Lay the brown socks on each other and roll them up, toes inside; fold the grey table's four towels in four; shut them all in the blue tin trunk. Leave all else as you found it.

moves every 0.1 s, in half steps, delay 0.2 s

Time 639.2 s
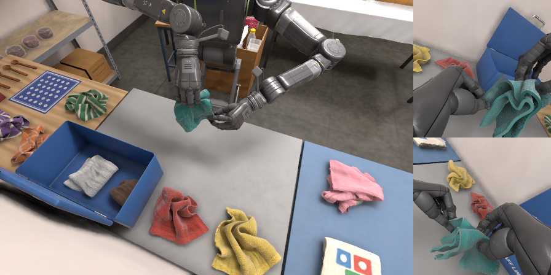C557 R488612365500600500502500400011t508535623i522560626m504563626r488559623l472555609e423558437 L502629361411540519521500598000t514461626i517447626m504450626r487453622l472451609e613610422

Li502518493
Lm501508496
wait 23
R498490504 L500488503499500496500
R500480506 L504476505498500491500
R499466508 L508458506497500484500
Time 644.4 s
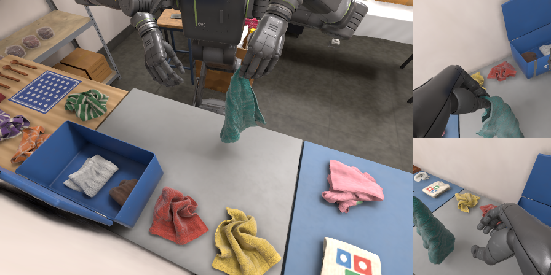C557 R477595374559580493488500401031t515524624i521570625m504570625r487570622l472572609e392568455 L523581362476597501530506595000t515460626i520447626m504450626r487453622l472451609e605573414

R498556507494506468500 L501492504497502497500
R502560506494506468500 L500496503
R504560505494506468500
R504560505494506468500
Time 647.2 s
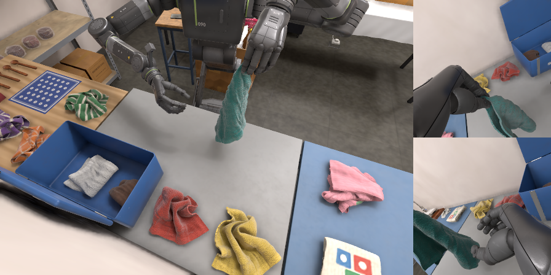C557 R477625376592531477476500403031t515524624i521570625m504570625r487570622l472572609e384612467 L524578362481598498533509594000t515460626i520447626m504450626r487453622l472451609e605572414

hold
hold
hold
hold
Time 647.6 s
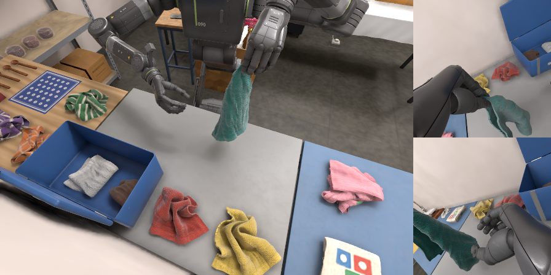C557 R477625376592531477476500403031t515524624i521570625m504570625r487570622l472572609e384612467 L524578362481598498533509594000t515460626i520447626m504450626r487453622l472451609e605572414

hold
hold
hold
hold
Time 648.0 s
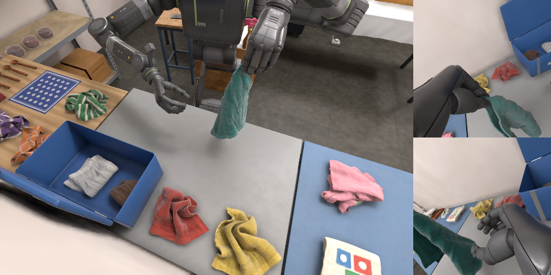C557 R477625376592531477476500403031t515524624i521570625m504570625r487570622l472572609e384612467 L524578362481598498533509594000t515460626i520447626m504450626r487453622l472451609e605572414

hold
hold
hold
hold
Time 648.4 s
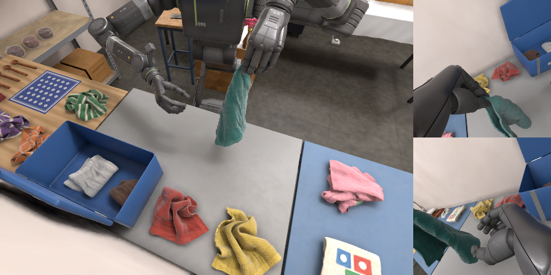C557 R477625376592531477476500403031t515524624i521570625m504570625r487570622l472572609e384612467 L524578362481598498533509594000t515460626i520447626m504450626r487453622l472451609e605572414

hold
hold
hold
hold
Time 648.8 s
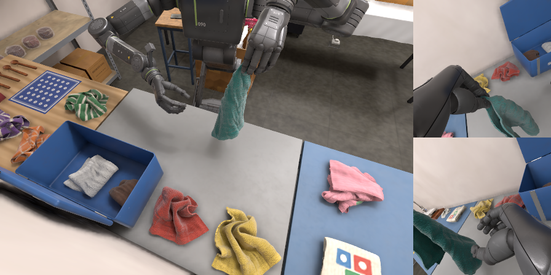C557 R477625376592531477476500403031t515524624i521570625m504570625r487570622l472572609e384612467 L524578362481598498533509594000t515460626i520447626m504450626r487453622l472451609e605572414

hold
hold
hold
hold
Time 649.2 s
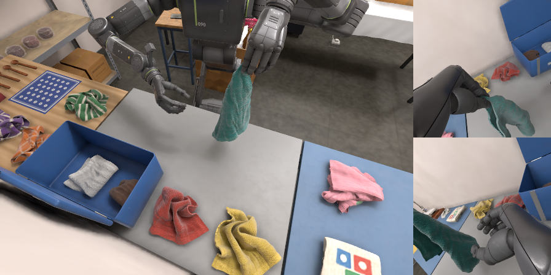C557 R477625376592531477476500403031t515524624i521570625m504570625r487570622l472572609e384612467 L524578362481598498533509594000t515460626i520447626m504450626r487453622l472451609e605572414

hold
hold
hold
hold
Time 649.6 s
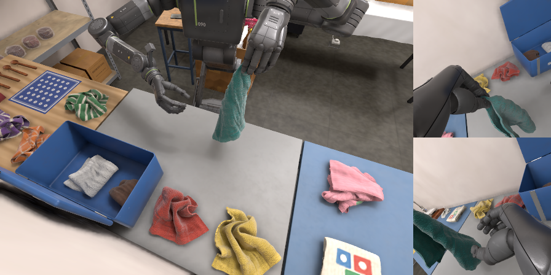C557 R477625376592531477476500403031t515524624i521570625m504570625r487570622l472572609e384612467 L524578362481598498533509594000t515460626i520447626m504450626r487453622l472451609e605572414

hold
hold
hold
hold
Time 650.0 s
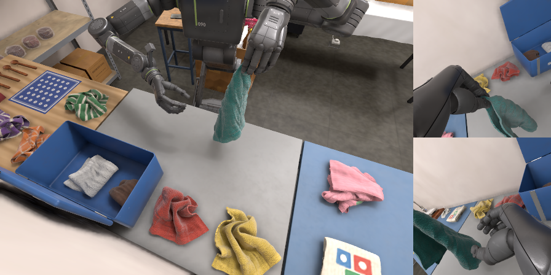C557 R477625376592531477476500403031t515524624i521570625m504570625r487570622l472572609e384612467 L524578362481598498533509594000t515460626i520447626m504450626r487453622l472451609e605572414

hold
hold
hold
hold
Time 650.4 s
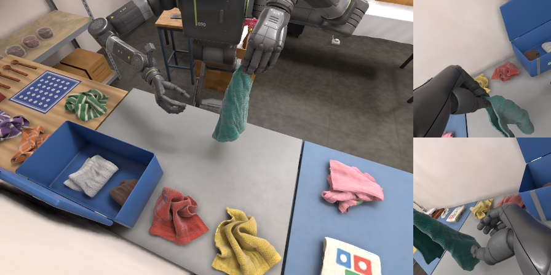C557 R477625376592531477476500403031t515524624i521570625m504570625r487570622l472572609e384612467 L524578362481598498533509594000t515460626i520447626m504450626r487453622l472451609e605572414

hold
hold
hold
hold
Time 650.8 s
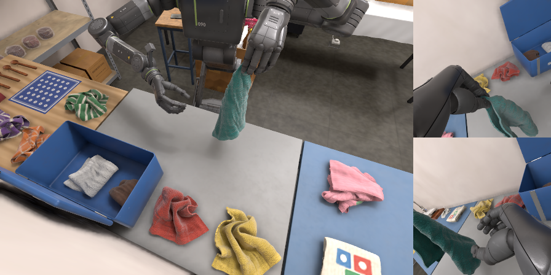C557 R477625376592531477476500403031t515524624i521570625m504570625r487570622l472572609e384612467 L524578362481598498533509594000t515460626i520447626m504450626r487453622l472451609e605572414

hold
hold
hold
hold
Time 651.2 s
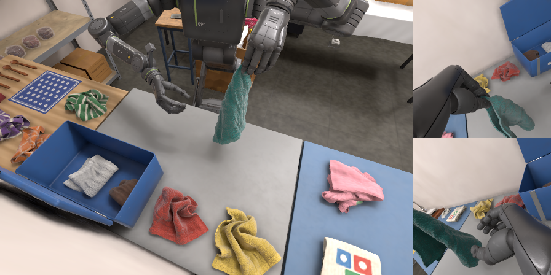C557 R477625376592531477476500403031t515524624i521570625m504570625r487570622l472572609e384612467 L524578362481598498533509594000t515460626i520447626m504450626r487453622l472451609e605572414

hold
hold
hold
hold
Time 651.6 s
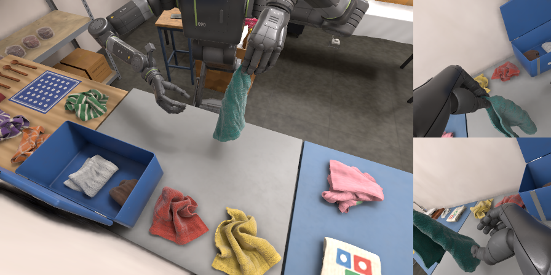C557 R477625376592531477476500403031t515524624i521570625m504570625r487570622l472572609e384612467 L524578362481598498533509594000t515460626i520447626m504450626r487453622l472451609e605572414

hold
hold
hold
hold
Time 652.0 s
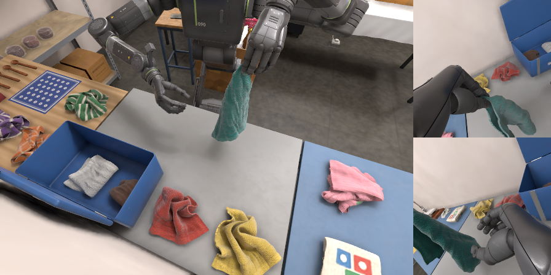C557 R477625376592531477476500403031t515524624i521570625m504570625r487570622l472572609e384612467 L524578362481598498533509594000t515460626i520447626m504450626r487453622l472451609e605572414

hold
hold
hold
R503496503500504500500 L500498503500496500500
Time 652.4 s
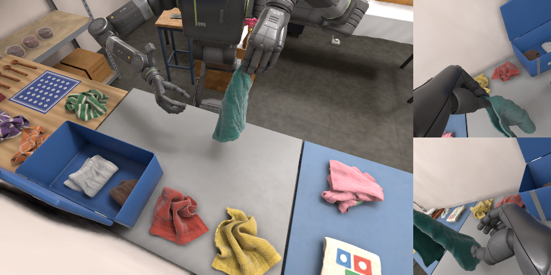C557 R477625376592531477476500403031t515524624i521570625m504570625r487570622l472572609e384612467 L524578362481598498533509594000t515460626i520447626m504450626r487453622l472451609e605572414

R507496505500506500500 L498498501500492500500
R512496508501510502500 L498498501500488500500
R515494508501512502500 L499496498499482498500
R518494508501516502500 L499496498499478498500
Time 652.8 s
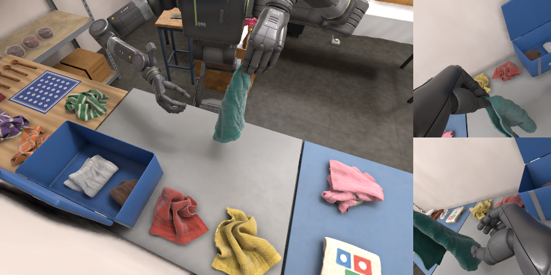C557 R478625376592531475474500403031t515524624i521570625m504570625r487570622l472572609e384614467 L524578362481598498530508595000t515460626i520447626m504450626r487453622l472451609e604571414

R519494507501518502500 L496498498500476500500
R519494507501518502500 L496498498500476500500
R519494507501518502500 L496498498500476500500
R521494509500518503500 L497496497500474500500
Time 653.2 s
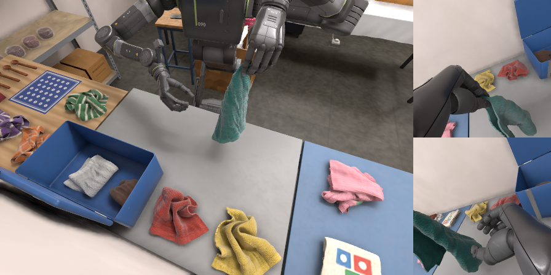C557 R481624377588533465462501407031t515524624i521570625m504570625r487570622l472572609e389623465 L524578361482598494515508599000t515460626i520447626m504449626r487453622l472451609e601569413

R519494510500518503500e527520479 L496498498500474500500
R519494510503518503500 L497498497499474498500e483484496
R521492509503518503500 L496498498499476498500
R522492507501518502500 L496496498500476500500
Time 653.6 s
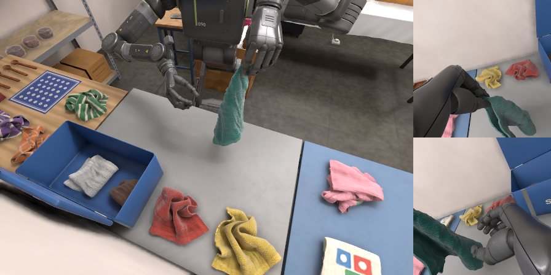C557 R485623378583534455452500412031t515524624i521570625m504570625r487570622l472572609e393627463 L523578360483598492499508600000t515460626i520447626m504449626r487453622l472451609e599568412

R521494509501518502500 L497498497500474500500
R521494509501518502500 L497498497500474500500
R521494509501518504500 L496498498500476500500
R521494509501518504500 L496496498500476500500
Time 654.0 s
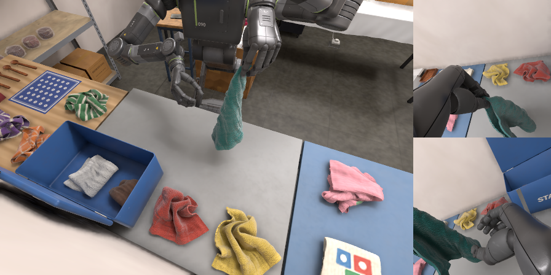C557 R489622379575536445440501420031t515524624i521570625m504570625r487570622l472572609e402631456 L523578358485598488479509597000t514460626i520447626m504449626r487453622l472451609e594564410

R521492509501518502500 L496496498500474500500
R521492509501518502500 L496496498499474498500e476476500
R521494509501518502500 L496498498499476498500e478466505
R519494507501518502500 L496498498500478500500e481464509
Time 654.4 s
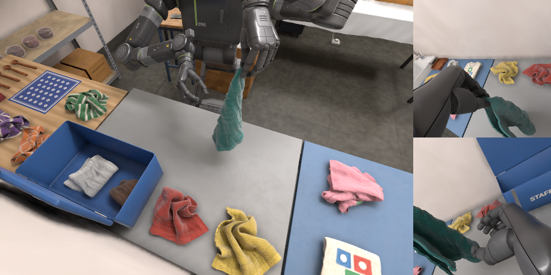C557 R492621380568538437432501427031t515524624i521570625m504570625r487570622l472572609e409633452 L522578357487598486465508593000t514460626i520447626m504449626r487453622l472451609e590563409

R517494507501516502500 L496498498500480500500e480468507
R514494507501512502500 L497496500500484500500e485474507
R508494506500508503500 L498496501500488500500
hold
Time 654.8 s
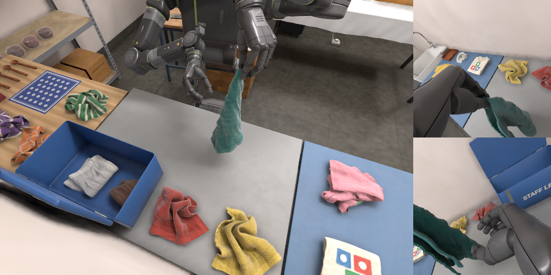C557 R496621381559540430423501436031t515524624i521570625m504570625r487570622l472572609e418635447 L522578356489598484450509586000t514460626i520447626m504449627r487453622l472451609e586556411

L497498503e500494503
hold
R498500501
hold
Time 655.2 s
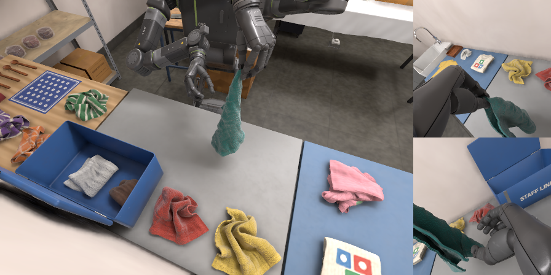C557 R497620381556541428421500439031t515524624i521570625m504570625r487570622l472572609e421635446 L522578356490598484446509584000t514460626i520447626m504449627r487453622l472451609e584553411

hold
hold
R500496503
hold
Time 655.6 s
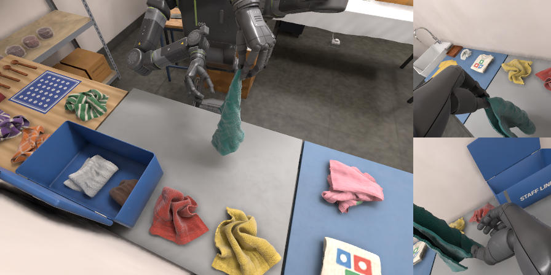C557 R497621381556541428421500439031t515524624i521570625m504570625r487570622l472572609e421635446 L522578356490598484446509584000t514460626i520447626m504449627r487453622l472451609e584554411

hold
hold
hold
hold
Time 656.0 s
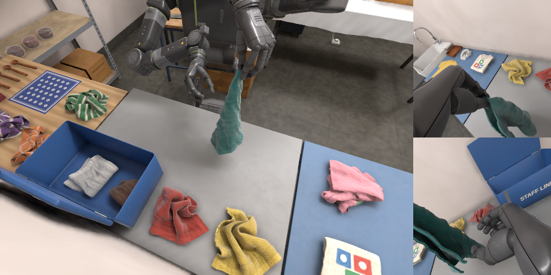C557 R497620381556541428421500439031t515524624i521570625m504570625r487570622l472572609e421635446 L522578356490598484446509584000t514460626i520447626m504449627r487453622l472451609e584554411

hold
R508502503500502500500
R518508503500504500500e522502489
R534514503500508500500e541506486
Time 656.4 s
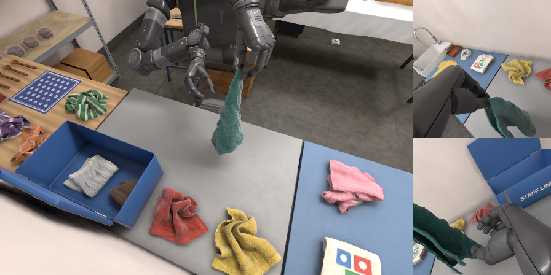C557 R497621381556541427421500439031t515524624i521570625m504570625r487570622l472572609e422635445 L521578356490598484446509584000t514460626i520447626m504449627r487453622l472451609e584554411

R545518501500510500500e557508483
R551520501500512500500e564510485
R547520496499512498500e559508489
R534514487
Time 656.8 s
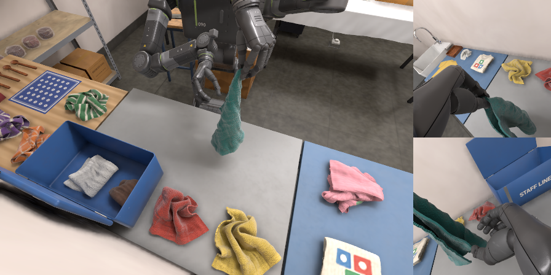C557 R504624381552541425418500443031t515524624i521570625m504570625r487570622l472572609e429636443 L522578356490598484446509584000t514460626i520447626m504449627r487453622l472451609e584554411

R523512478
R515510471
R511506470
R509504468
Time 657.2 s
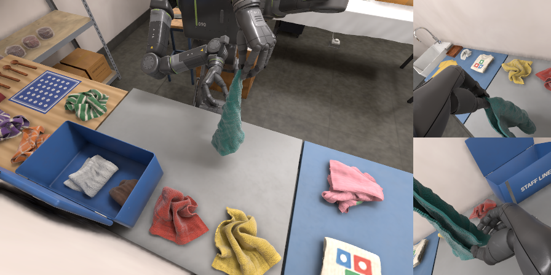C557 R512628377549540422415500447031t515524624i521570625m504570625r487570622l472572609e439637441 L522578356490598484446509584000t514460626i520447626m504449627r487453622l472451609e584553411

R512504471500500500500
R510504478
R505502485e506492492
hold
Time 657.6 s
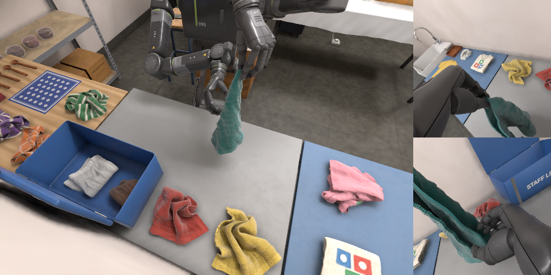C557 R514629371548540422415500447031t515524624i521570625m504570625r487570622l472572609e441636441 L522578356490598484446509584000t514460626i520447626m504449627r487453622l472451609e584554411

hold
hold
hold
R498498501
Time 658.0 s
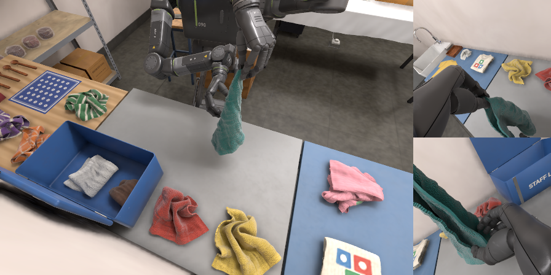C557 R514629369548540422415500447031t515524624i521570625m504570625r487570622l472572609e442635440 L522578356490598484446508584000t514460626i520447626m504449627r487453622l472451609e584554411

hold
hold
hold
hold
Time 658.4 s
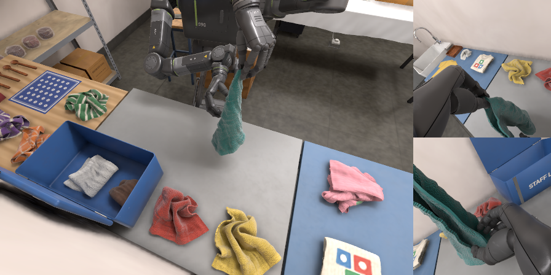C557 R514629369548540422415500447031t515524624i521570625m504570625r487570622l472572609e442635440 L522578356490598484446509584000t514460626i520447626m504449627r487453622l472451609e584554411

hold
hold
hold
hold
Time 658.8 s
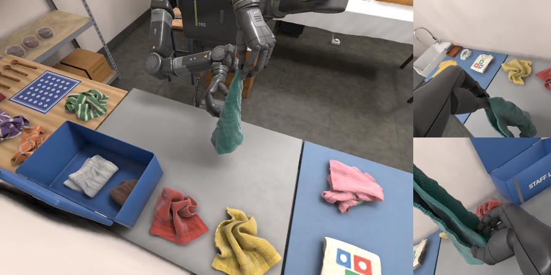C557 R514629369548540422415500447031t515524624i521570625m504570625r487570622l472572609e442635440 L522578356490598484446509584000t514460626i520447626m504449627r487453622l472451609e584554411

hold
hold
hold
hold
hold
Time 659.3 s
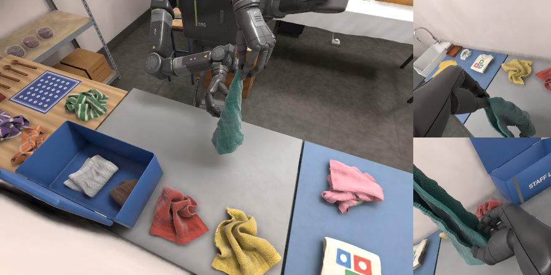C557 R514629369548540422415500447031t515524624i521570625m504570625r487570622l472572609e442635440 L522578356490598484446509584000t514460626i520447626m504449627r487453622l472451609e584554411

hold
hold
hold
Rt500504500i500497500m500497500r500496500l500497500
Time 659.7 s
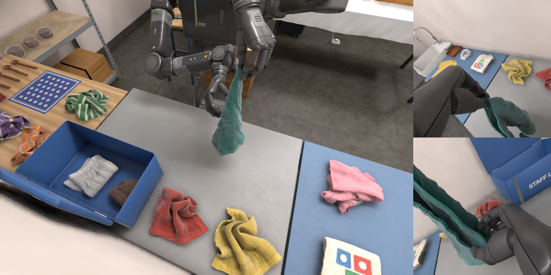C557 R514629369548540422415500447031t515524624i521570625m504570625r487570622l472572609e442635440 L522578356490598484446509584000t514460626i520447626m504449627r487453622l472451609e584554411

Rt500505500i500496500m500496500r500495500l500495500
Rt500505500i500496500m500495500r500495500l500495500
Rt500505500i500495500m500495500r500495500l500495500
Rt500504500i500495500m500495500r500495500l500495500
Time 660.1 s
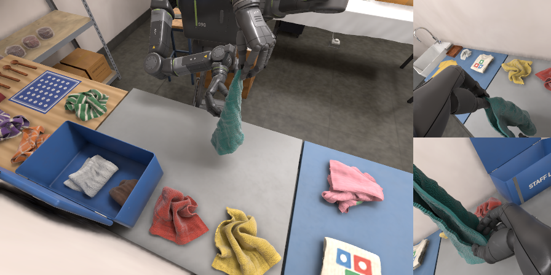C557 R514629369548540422415500447022t515528624i521566625m504566625r487565622l472567609e442635440 L522578356490598484446509584000t514460626i520447626m504449627r487453622l472451609e584554411

Rt500504500i500495500m500495500r500494500l500495500
Rt500505500i500495500m500495500r500494500l500495500
Rt500505500i500495500m500495500r500494500l500495500
Rt500505500i500495500m500495500r500494500l500495500
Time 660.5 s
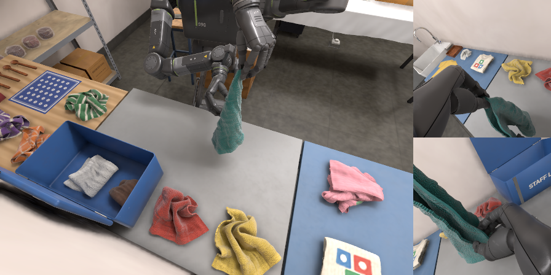C557 R514629369548540422415500447012t515533625i521560625m504560625r487559622l472562609e442635440 L522578356490598484446509584000t514460626i520447626m504449627r487453622l472451609e584554411

Rt500505500i500495500m500495500r500494500l500495500
Rt499505500i500495500m500495500r500494500l501495500
Rt499505500i500494500m500495500r500494500l501494500
Rt500507500i500493499m500494500l500495500
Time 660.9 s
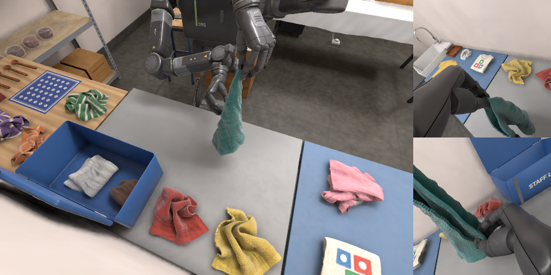C557 R514629369548540422415500447001t515538625i521555626m504554625r487552622l472555609e442635440 L522578356490598484446509584000t514460626i520447626m504449627r487453622l472451609e584554411

Rt500507499m500496499l500496500
Rt501514495i499491497m500496498
Rt502525491i498485494m501491496
Rt503531489i497483493m501490496
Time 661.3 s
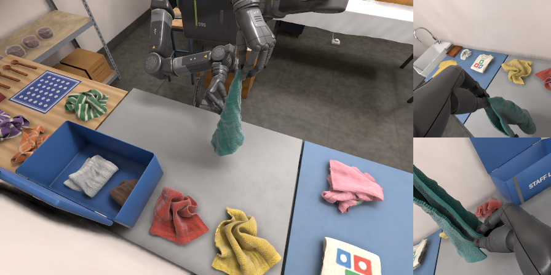C557 R514629369548540422415500447000t515538626i522553626m504551627r487547622l472549609e442635440 L522578356490598484446509584000t514460626i520447626m504449627r487453622l472451609e584554411

Rt503531489e499492496
R500498503i495487494m501491495
R500498503i493489495m501490495
Rt504530488e500492494
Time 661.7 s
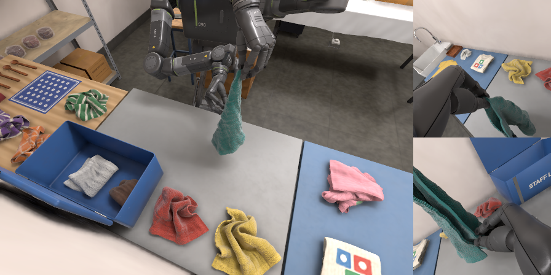C557 R514629369548540422415500447000t514540626i527548625m504551627r487547622l472549609e441635439 L522578356490598484446509584000t514460626i520447626m504449627r487453622l472451609e584554411

R501498502
Rt505529489i496485494e498484491
R501498502
R500498500
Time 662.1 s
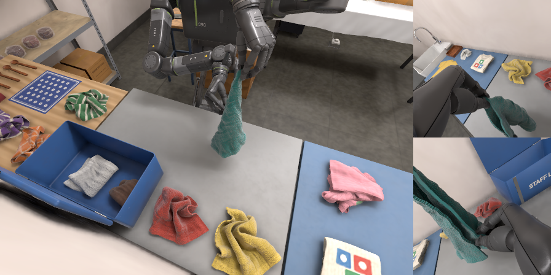C557 R515629369548540422415500447000t512541626i522550626m503551627r487547622l472549609e441634438 L522578356490598484446509584000t514460626i520447626m504449627r487453622l472451609e584554411

Ri493489495
hold
hold
Ri496486494
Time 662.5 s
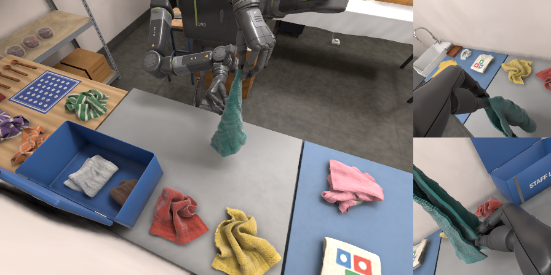C557 R515629369548540422415500447000t513541626i525549625m503551627r487547622l472549609e441632438 L522578356490598484446509584000t514460626i520447626m504449627r487453622l472451609e584554411

hold
hold
hold
hold
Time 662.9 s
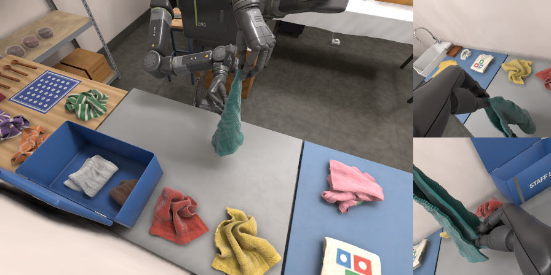C557 R515629369548540422415500447000t513541626i526549625m503551627r487547622l472549609e441632438 L522578356490598484446509584000t514460626i520447626m504449627r487453622l472451609e584554411

R497498503
hold
hold
hold
